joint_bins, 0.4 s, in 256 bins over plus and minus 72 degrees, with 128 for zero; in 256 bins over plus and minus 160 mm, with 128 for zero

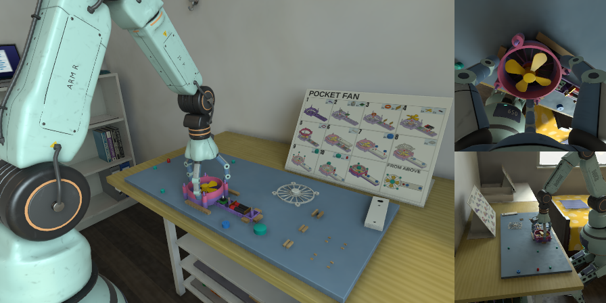R joints -8 10 123 -2 35 100, 364 55 56, 0 0 -100, -1 -100 0, 107, tips 0 -63 147, 53 30 147, -52 30 147. Torso joints 147. Base. Camera -111 -498 441, 67 64 -37, 67 -74 -6

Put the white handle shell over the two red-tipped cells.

128 128 128 128 128 128 217 128 125 128 132 130 128 123 131 128 128 128 128 128
